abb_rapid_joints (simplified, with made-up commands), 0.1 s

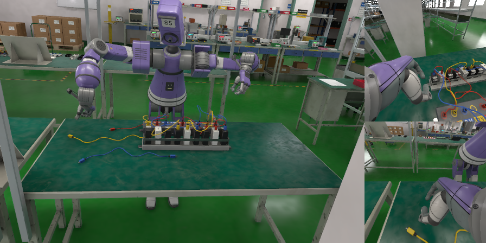R joints -37 133 19 75 -60 92 35, 389 -499 92, -10 -47 -88, -94 33 -7, 11, tips 17 29 107, 17 65 108, 6 44 74, -10 40 66. L joints 150 101 -104 127 95 -66 45, 408 314 262, 3 -46 -89, -99 -13 4, 9, tips 18 -30 106, 17 -65 108, 6 -43 74, -10 -40 66. Torso joints 419. Base. Camera 1750 -153 692, -90 13 -40, 11 99 7
T_ROB_R: MoveAbsJ [-36.8,132.8,19.4,74.7,-60.1,91.6,34.8], v10, fine, tool0;
T_ROB_R: g_MoveTo 10.7;
T_ROB_R: Set_thumb [17.2,28.7,106.6];
T_ROB_R: Set_index [17.4,65.2,108.1];
T_ROB_R: Set_middle [6.4,43.5,74.2];
T_ROB_R: Set_ring [-10.0,40.4,65.9];
T_ROB_L: MoveAbsJ [150.5,101.3,-104.0,127.1,94.6,-65.8,45.0], v10, fine, tool0;
T_ROB_L: g_MoveTo 9.2;
T_ROB_L: Set_thumb [17.5,-29.8,106.2];
T_ROB_L: Set_index [17.5,-64.7,108.2];
T_ROB_L: Set_middle [5.8,-43.3,73.9];
T_ROB_L: Set_ring [-9.7,-40.4,65.9];
Set_torso [418.5];
Set_base [0.0,0.0,0.0];

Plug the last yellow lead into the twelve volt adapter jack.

T_ROB_R: MoveAbsJ [-37.8,132.1,19.2,73.0,-58.0,92.8,35.9], v80, fine, tool0;
T_ROB_R: g_MoveTo 11.3;
T_ROB_R: Set_thumb [17.3,27.9,106.7];
T_ROB_R: Set_index [17.0,65.2,108.0];
T_ROB_R: Set_middle [6.4,43.2,73.5];
T_ROB_R: Set_ring [-10.1,40.4,65.8];
T_ROB_L: MoveAbsJ [150.5,101.3,-103.9,127.1,94.6,-65.9,45.0], v10, fine, tool0;
T_ROB_L: g_MoveTo 9.3;
T_ROB_L: Set_thumb [17.6,-29.5,106.3];
T_ROB_L: Set_index [17.3,-64.9,108.1];
T_ROB_L: Set_middle [5.8,-43.4,74.2];
T_ROB_L: Set_ring [-9.7,-40.3,65.7];
Set_base [-0.2,-0.1,0.0];
